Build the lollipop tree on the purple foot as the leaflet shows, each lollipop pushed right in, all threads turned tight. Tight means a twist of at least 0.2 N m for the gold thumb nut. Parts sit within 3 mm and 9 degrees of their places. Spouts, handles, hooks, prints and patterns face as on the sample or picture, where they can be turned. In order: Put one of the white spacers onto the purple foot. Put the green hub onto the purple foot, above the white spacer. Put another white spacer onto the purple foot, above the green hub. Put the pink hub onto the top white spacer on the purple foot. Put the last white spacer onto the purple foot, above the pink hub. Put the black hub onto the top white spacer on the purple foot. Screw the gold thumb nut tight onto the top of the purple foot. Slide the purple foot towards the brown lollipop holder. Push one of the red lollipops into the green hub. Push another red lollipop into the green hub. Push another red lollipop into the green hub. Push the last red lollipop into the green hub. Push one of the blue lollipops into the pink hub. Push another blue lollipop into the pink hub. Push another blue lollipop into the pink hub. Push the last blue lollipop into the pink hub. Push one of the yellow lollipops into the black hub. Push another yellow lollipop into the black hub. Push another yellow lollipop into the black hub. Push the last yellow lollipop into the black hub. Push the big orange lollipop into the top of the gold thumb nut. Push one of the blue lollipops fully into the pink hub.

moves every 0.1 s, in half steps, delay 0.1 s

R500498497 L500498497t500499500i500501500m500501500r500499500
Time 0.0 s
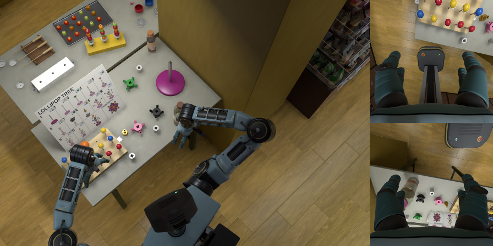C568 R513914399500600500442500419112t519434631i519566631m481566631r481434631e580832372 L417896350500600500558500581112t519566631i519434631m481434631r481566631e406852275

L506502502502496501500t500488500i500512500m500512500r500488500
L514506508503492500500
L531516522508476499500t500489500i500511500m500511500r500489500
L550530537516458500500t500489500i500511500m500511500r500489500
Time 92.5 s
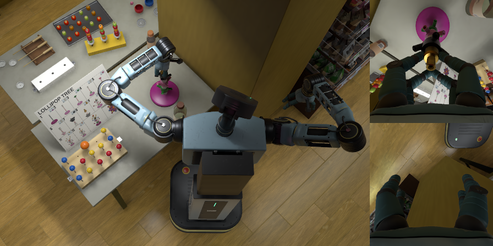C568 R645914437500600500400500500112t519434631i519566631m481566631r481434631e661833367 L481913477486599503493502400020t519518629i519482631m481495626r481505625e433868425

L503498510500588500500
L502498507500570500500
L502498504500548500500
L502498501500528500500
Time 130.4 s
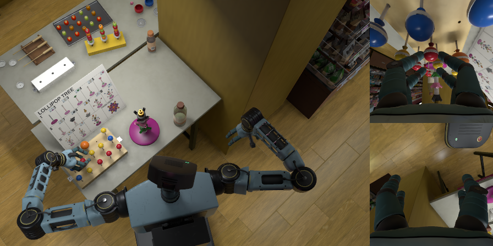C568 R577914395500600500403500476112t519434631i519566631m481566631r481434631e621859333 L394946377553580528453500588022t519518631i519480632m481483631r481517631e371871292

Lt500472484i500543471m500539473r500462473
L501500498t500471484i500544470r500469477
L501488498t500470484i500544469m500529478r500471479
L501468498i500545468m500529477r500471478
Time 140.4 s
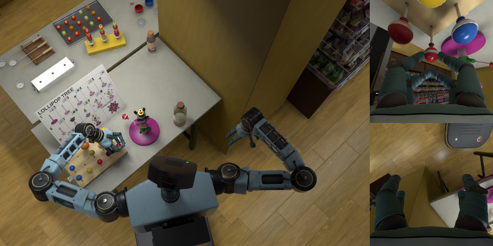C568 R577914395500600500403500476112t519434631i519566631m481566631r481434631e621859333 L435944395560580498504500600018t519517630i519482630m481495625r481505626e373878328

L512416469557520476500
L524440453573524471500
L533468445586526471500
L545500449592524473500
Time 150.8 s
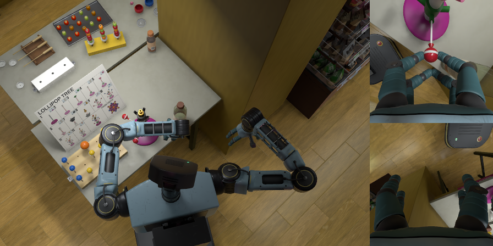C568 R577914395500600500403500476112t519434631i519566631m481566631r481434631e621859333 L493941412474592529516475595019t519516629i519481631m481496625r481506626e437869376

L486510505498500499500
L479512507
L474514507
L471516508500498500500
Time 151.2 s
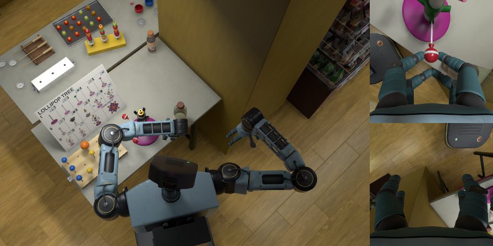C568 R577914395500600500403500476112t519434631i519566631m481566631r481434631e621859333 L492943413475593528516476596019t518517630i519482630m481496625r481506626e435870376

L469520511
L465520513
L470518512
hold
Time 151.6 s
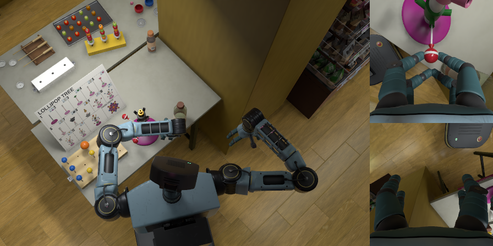C568 R578914395500600500403500476112t519434631i519566631m481566631r481434631e621859333 L489945414474593528516476596019t518517630i519482630m481496625r481506626e433871376

hold
Lt501470483i500544469
hold
hold
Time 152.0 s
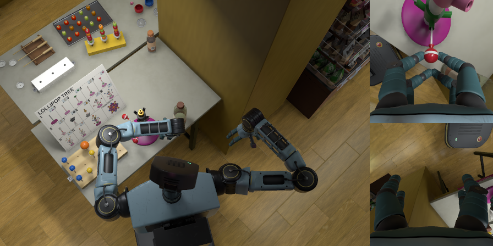C568 R577914395500600500403500476112t519434631i519566631m481566631r481434631e621859333 L488945415474593528515476596019t518517629i519481630m481496625r481506626e433871376

L492504501t500484493i500526488m500516490r500484490
L497500498t499500500i500501500m500499500r500499500
L498498499t500502500i500498500m500498500r500502500
R494498501t500506500i500494500m500494500r500506500 Lt500504500i500497500m500496500r500504500
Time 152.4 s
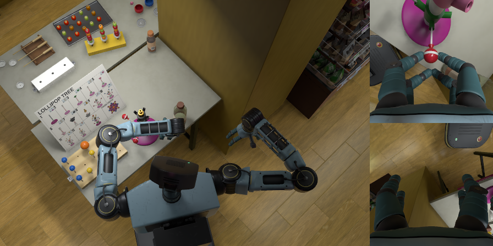C568 R577914395500600500403500476112t519434631i519566631m481566631r481434631e621859333 L488945415474593528515476596022t517518630i519480631m481495626r481507626e433871376

R488496503t500512500i500488500m500488500r500512500 Lt501509501i500492500m500487502r500512502
R474492505500496503500t500512500 L501498496t501511501i500492500m500484504r500515503
R445488513501492506500t500511500i500489500m500489500r500511500 L509488492t501506501i500494500m500484504r500514504
R411484519501488508500t500511500i500489500m500489500r500511500 L517476488i500499500m500489503r500510503
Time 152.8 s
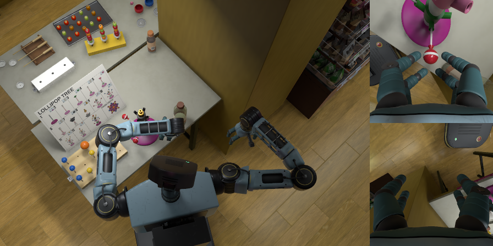C568 R575913396499600500403499475093t519446631i519555631m481555631r481445631e621860334 L488945415474593527515476596039t518528630i519472631m481482629r481519629e433871376

R376482525501482511500t500511500i500489500m500489500r500511500 L529454479m500493502r500506502
R351480528503476515500t500511500i500490500m500490500r500511500 L531432471m500496501r500504501
R333482525504470521500t500511500i500490500m500490500r500511500 L503410464
R326486519504464524500t500511500i500489500m500489500r500511500 L463394456
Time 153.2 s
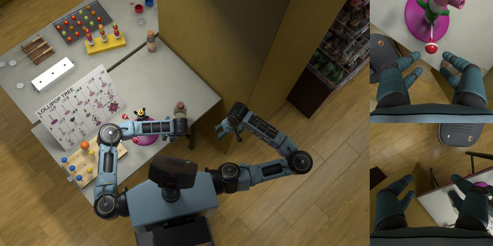C568 R553910401493600500407493464064t519461631i519542632m481542632r481459632e619867357 L492936411474593528515476596040t519528631i519472631m481474631r481526631e434867376

R321490512506460525500t500512500i500489500m500489500r500511500e430550645 L415386459m500499500r500501500
R319494508509456527500t500505500i500489500m500489500r500511500 L379388464
R318498502512454530500t500505499i500495499m500495499r500505499 L354396472
R319502498514454531500i500494499m500494499r500505499 L341404480
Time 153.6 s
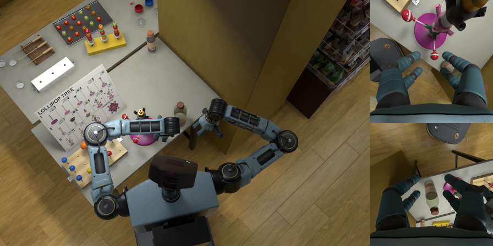C568 R529909403481598500417484446044t519471632i519531632m481531632r481470632e610873374 L480921406475593528516475596040t519528631i519472631m481473631r481527631e423860374

R321508492515452532500t500507498i500491498m500491498r500509498 L332412488
R322512488517452534500t500501500i500497500m500497500r500502500 L328418495
R323518483521452534500t500506499i500491498m500491498r500509498 L324426502
R324522479524452534500t500498501i500502501m500502501r500498501 L321432508
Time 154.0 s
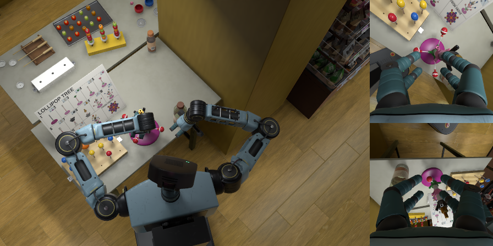C568 R501911403465594501437477426033t519475630i519525630m481525630r481475630e595880390 L455907405475593528516475596040t519528631i519472631m481473631r481527631e400854363

R324528475525454533500e390540546 L321438515e404496392
R325532470527456534500 L319442521
R328538467528458532500 L319446526
R332544462528460532500t500499500 L320452532
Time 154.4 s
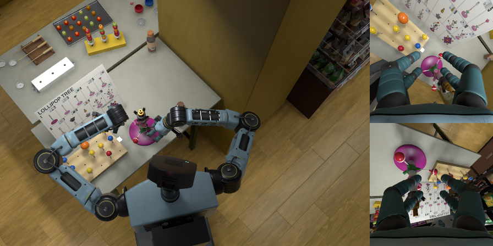C568 R474915400450587502460479411036t519474631i519526631m481526631r481474631e577886398 L428898408475593528515476596040t519528631i519472631m481473631r481527631e384853346

R335550458528462529500 L320456539
R338556454527466527500 L320460545500498503500
R342566452526470525500 L321464550
R350574451526474523500 L322468556
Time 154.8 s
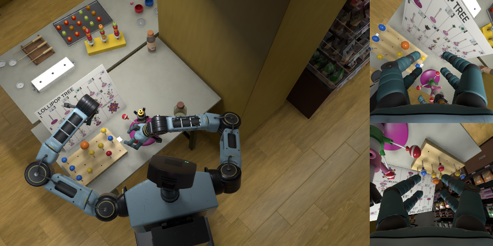C568 R447922394438578502482488402037t519473631i519526631m481526631r481474631e559893400 L400891414475593527515476596040t519528631i519472631m481473631r481527631e377855335

R368578455522480520500 L324474560
R391576461518484516500 L327478565e515494530
R424566474513490513500 L341484566e525488543
R454552484509492507500 L362488563e533490556
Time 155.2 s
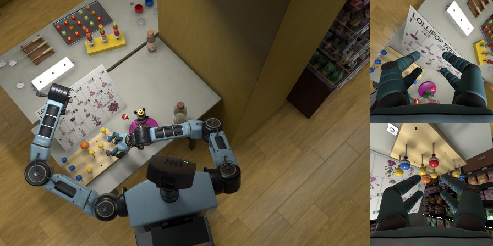C568 R426934387430572502494497400037t519473631i519526631m481526631r481474631e542900397 L373887424475593526515477596040t519528631i519472631m481473631r481527631e377855335

R478534493506496505500 L395492550
L426496536
L457498520
hold
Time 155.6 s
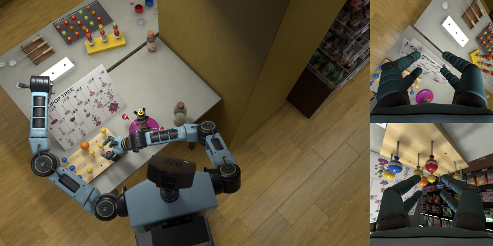C568 R422939386429570503496500400037t519473631i519526631m481526631r481474631e537903394 L357886432475593527515476596040t519528631i519472631m481473631r481527631e382854343

hold
hold
hold
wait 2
L504498498
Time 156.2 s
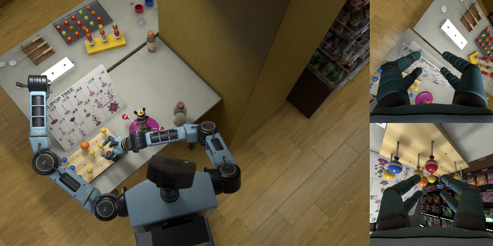C568 R422939386428570503496500400037t519473631i519526631m481526631r481474631e537903394 L355886433474593527515476596040t519528631i519472631m481473631r481527631e383854345

R504498498 L506498499
L508496499
hold
hold
hold
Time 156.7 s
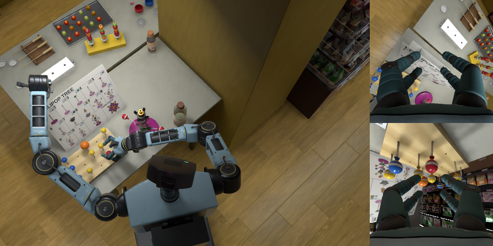C568 R422939386428570503496500400037t519473631i519526631m481526631r481474631e537903394 L356886433474593527515476596040t519528631i519472631m481473631r481527631e383854345

hold
R497514498
R491528498
R488542499
R487544500t500506500i500494500m500494500r500506500
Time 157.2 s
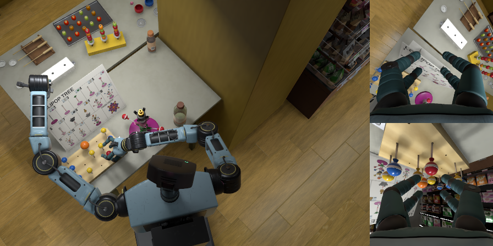C568 R421942386428570503496500400037t519473631i519526631m481526631r481474631e537904394 L356886433474593527515476596040t519528631i519472631m481473631r481527631e383854345

R491532498t500512500i500488500m500488500r500512500
R496518499t500509500i500491500m500491500r500509500
Rt500508498i500486496m500486496r500514496
Rt500518491i500470484m500472485r500528485
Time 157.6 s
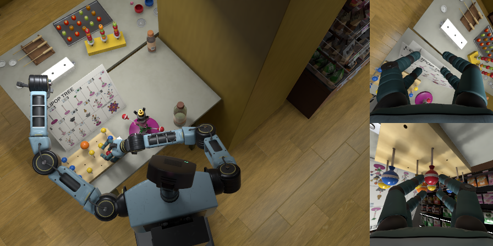C568 R419946386428570503496500400023t518481631i519520632m481517631r481483631e535906392 L356886433474593527515476596040t519528631i519472631m481473631r481527631e383854345

Rt500528484i500457471m500462473r500538473 L501500498
R501500498m500471479r500529479
R501488498t500529484i500457470m500472479r500528479
R502470501t500530484i500455469m500471478r500529478
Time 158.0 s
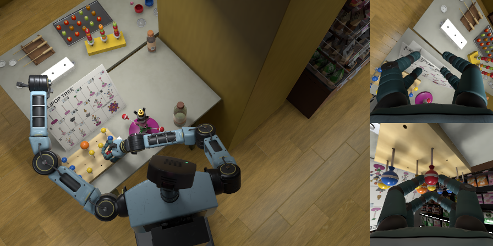C568 R419946386429570503496500400019t518483630i519518631m481505626r481495626e535905392 L356886433474593527515476596040t519528631i519472631m481473631r481527631e383854345

R501436506499502502500i500455468m500470477r500530477
R500406516496504499500
R497384546488510499500
R496372580480516497500
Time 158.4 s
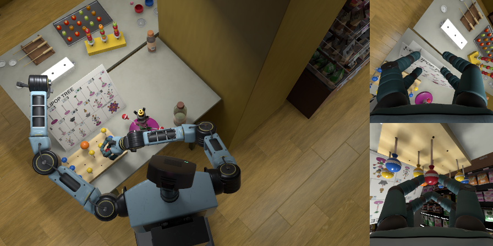C568 R419937387429570503495498400019t518483630i519518631m481505626r481495626e535903394 L356886433474593527515476596040t519528631i519472631m481473631r481527631e383854345

R499374616470524497500
R505382636462530496500
R519396652457536494500
R532408657452540493500
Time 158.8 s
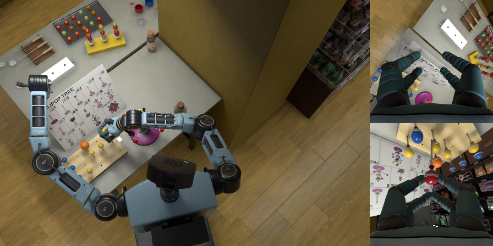C568 R419918405431572500482483403019t518483630i519518631m481505626r481495626e533893397 L355886433474593527515476596040t519528631i519472631m481473631r481527631e383854345

R551426662448544492500
R568442663446546491500
R589464656447548489500
R608484648447550489500
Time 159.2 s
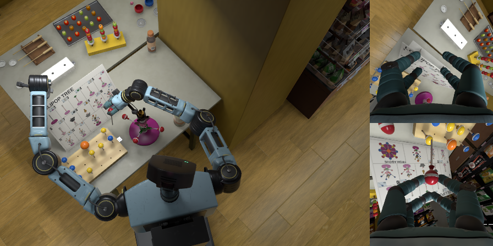C568 R426907430434575495460459418019t518483630i519518631m481505626r481495626e530885399 L356886433474593527515476596040t519528631i519472631m481473631r481527631e383854345

R629510631449550488500
R642532614450550486500
R652556591451548485500e550498514
R657576569455544486500
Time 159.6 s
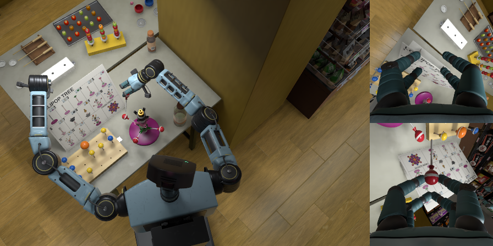C568 R445909451437577491439443446019t518483630i519518631m481505626r481495626e532880401 L356886433474593527515476596040t519528631i519472631m481473631r481527631e383854345

R654596544460540486500
R644610521465536486500
R611610498473528489500
R573604481481520492500
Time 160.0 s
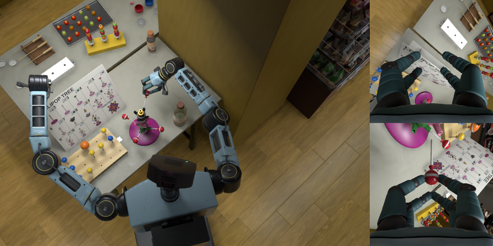C568 R468923458440579487426439474019t518483630i519518631m481505626r481495626e544885403 L356886433474593527515476596040t519528631i519472631m481473631r481527631e383854345

R535580471488512496500
R512556469
R501530476497502498500
hold
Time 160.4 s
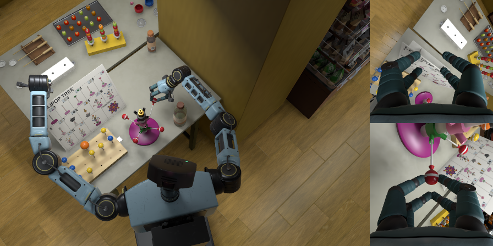C568 R474936454441579486423439483019t518483630i519518631m481505626r481495626e553894401 L356886433474593527515476596040t519528631i519472631m481473631r481527631e383854345

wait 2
Ri500455467
hold
R501498498
R495504503
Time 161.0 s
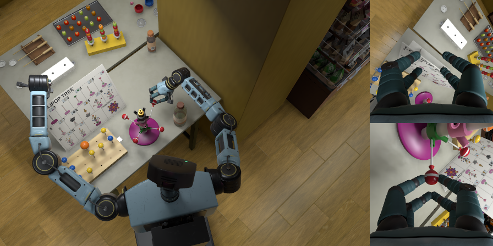C568 R474937453441580486422440483018t518483630i519518631m481505626r481495626e553895400 L356886433474593527515476596040t519528631i519472631m481473631r481527631e383854345

R490510510499502502500
R483516515
R482518516
R487514510
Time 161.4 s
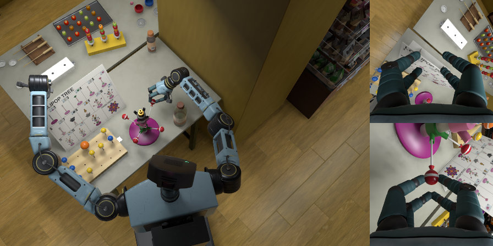C568 R471939455441579485422439484018t518483630i519518631m481505626r481495626e549894400 L356886433474593527515476596040t519528631i519472631m481473631r481527631e383854345

hold
R500502500
hold
hold
hold
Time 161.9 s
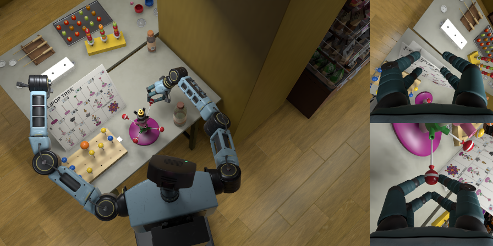C568 R470940456441579486422439484018t518483630i519518631m481505626r481495626e546893400 L356886433474593527515476596040t519528631i519472631m481473631r481527631e383854345

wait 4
R502500494
R500502490
R500504487
R500506484
R500506484
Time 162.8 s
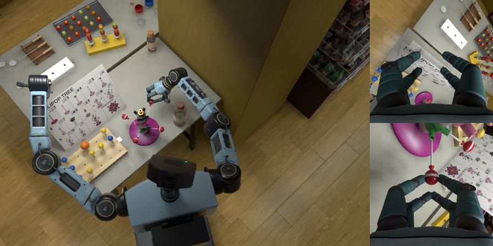C568 R470941455441579486422439485018t518483630i519518631m481505626r481495626e547894400 L356886433474593527515476596040t519528631i519472631m481473631r481527631e383854345

R498506483
R498506483497500500500
R496508482
R495510481i499455466
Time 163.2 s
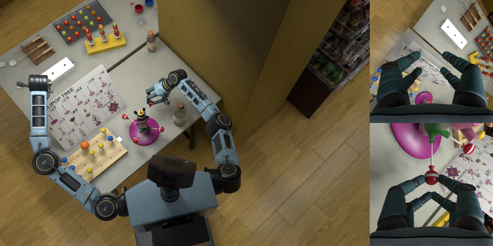C568 R470942454441579486422439485019t518483630i519518631m481505626r481495626e548896400 L356886433474593527515476596040t519528631i519472631m481473631r481527631e383854345

R495510481500498500500
R493510479
R493510479
R493512479
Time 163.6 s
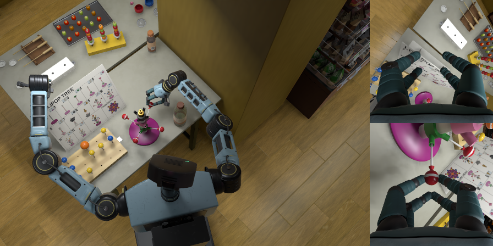C568 R469943452441579485422439485019t518483630i519518631m481505626r481495626e549897399 L356886434474593527515476596040t519528631i519472631m481473631r481527631e383854345

R493512479
R493512479
hold
hold
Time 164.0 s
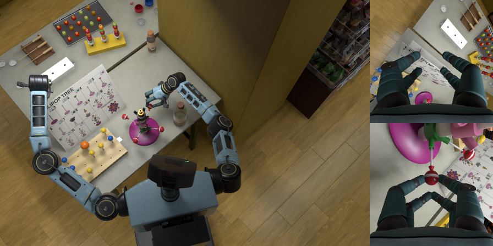C568 R469944450441579485422439485019t518483630i519518631m481505626r481495626e550898399 L356886434474593527515476596040t519528631i519472631m481473631r481527631e383854345

L501498496
Rt501530483i500455468
hold
hold
R496502492t501522490i500465481m500478485r500522485
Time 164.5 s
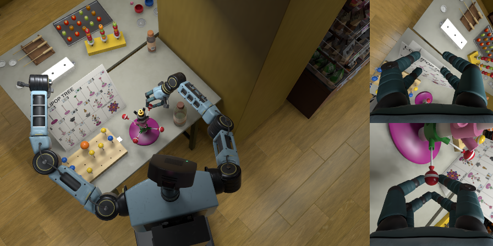C568 R469944450440579485423439485019t518483629i519518631m481505626r481495626e550898399 L356886434474593527515476596040t519528631i519472631m481473631r481527631e383854344

R498500496t500507498i500489497m500493497r500507497
R498498499t500499500i500501500m500501500r500499500
Rt500497500i500503500m500503500r500497500
Rt500495500i500505499m500506500r500494500
R501498498500500500500t500490501i500509500m500515503r500485503
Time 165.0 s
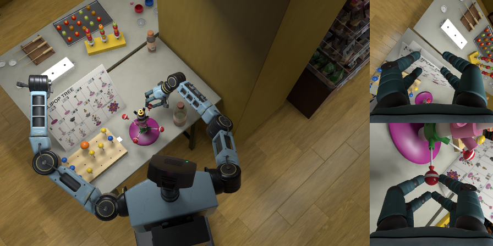C568 R468944450441579484422439485024t518481630i519521631m481507627r481493627e549898399 L356886433474593527515476596040t519528631i519472631m481473631r481527631e383854344

R508490503t500489501i500507500m500516504r500484504
R516480512t501495501i500503500m500513503r500487503
R526458525t501501500m500508502r500492502
R533436536504498501500i500499500
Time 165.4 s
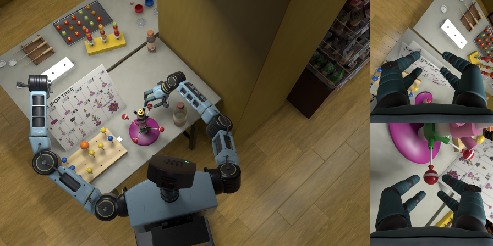C568 R469943451441579484422439485041t518470631i519528631m481522630r481478630e549897399 L355886433474593527515476596040t519528631i519472631m481473631r481527631e383854344

R517408536510494500500t500502500m500503501r500497501
R490384525520490500500e485440519
R452372503527486501500e476438517
R420370478536482500500e473444512
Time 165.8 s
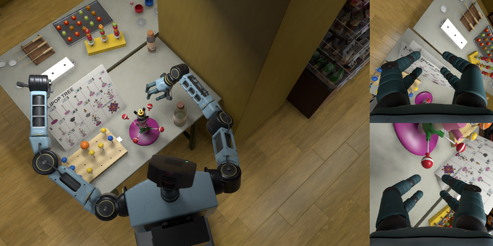C568 R472931457441580486423439480038t519473631i519527631m481526631r481474631e549891401 L356886433474593527515476596040t519528631i519472631m481473631r481527631e383854345

R397386450543478500500e468458508
R383406426548476500500e466468504
R378436402552472498500
R380462384554472496500
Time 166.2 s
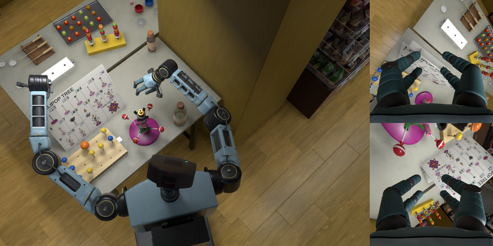C568 R457913452443582497426446460037t519473631i519527631m481526631r481474631e545883403 L356886433474593527515476596040t519528631i519472631m481473631r481527631e383854345

R389494370553470493500
R396518363553470493500
R410546361551470489500
R420568362550472488500
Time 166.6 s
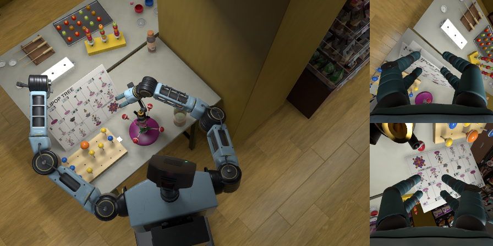C568 R439910434445583513432464436037t519473631i519527631m481526631r481474631e540883402 L356886433474593527515476596040t519528631i519472631m481473631r481527631e383854345

R433588369545474487500
R442602379540476488500
R454608400533480490500
R464604423523484493500
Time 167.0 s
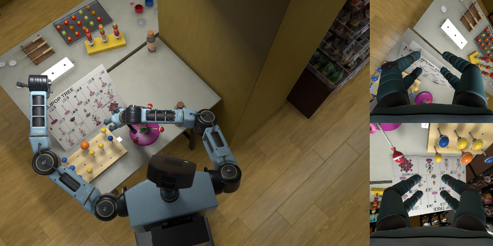C568 R427922415448581526440488421037t519473631i519527631m481526631r481474631e532886399 L356886433474593527515476596040t519528631i519472631m481473631r481527631e383854345

R476586453516490495500
R484562475510494497500
R493536489e486506492
hold
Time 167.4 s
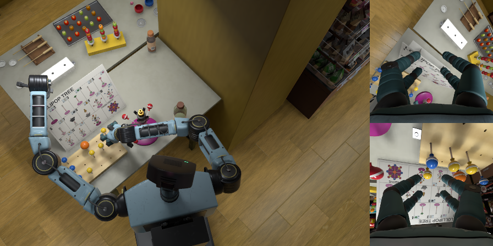C568 R422937405449580532446499416037t519473631i519527631m481526631r481474631e526892396 L356886433474593527515476596040t519528631i519472631m481473631r481527631e383854345

hold
hold
hold
hold
hold
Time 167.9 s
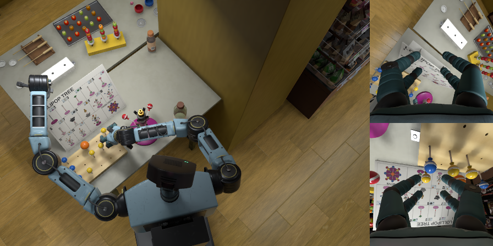C568 R421939405449580532446500416037t519473631i519527631m481526631r481474631e525891395 L356886433474593527515476596040t519528631i519472631m481473631r481527631e383854345

R503498500
R502498501
hold
hold
R503498500
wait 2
R499514502
R495530503
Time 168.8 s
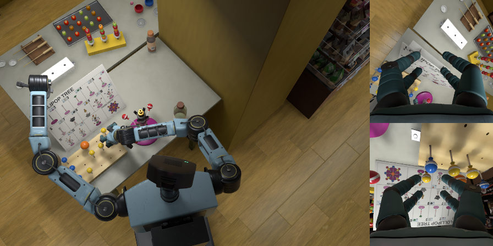C568 R421939405449580532446499416037t519473631i519527631m481526631r481474631e526891395 L356886433474593527515476596040t519528631i519472631m481473631r481527631e383854345

R491546505
R491548505t500506500i500494500m500494500r500506500
R495536503t500512500i500488500m500488500r500512500
Rt500509500i500491500m500491500r500509500
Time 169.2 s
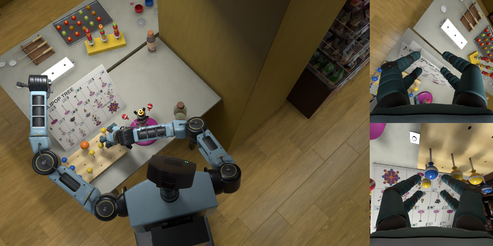C568 R420944406449580532446499416035t519474631i519526631m481526631r481475631e524894394 L356886433474593527515476596040t519528631i519472631m481473631r481527631e383854345

Rt500508497i500487496m500486495r500514495
Rt500518492i500471486m500473486r500527486
Rt500528484i500458472m500462473r500538473
R501500498t500529484i500457470m500468476r500532476
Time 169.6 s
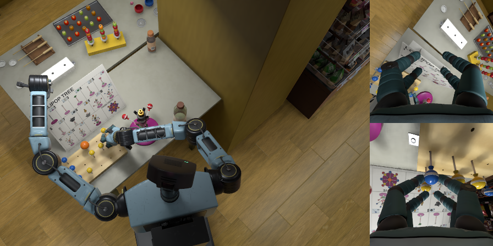C568 R419947406449580532446500416020t519482630i519518631m481508627r481492627e524895393 L356886433474593527515476596040t519528631i519472631m481473631r481527631e383854345

R501490498t500530483i500456469m500470477r500530477
R503472500t500529484
R503442502500502500500
R506416512496506502500
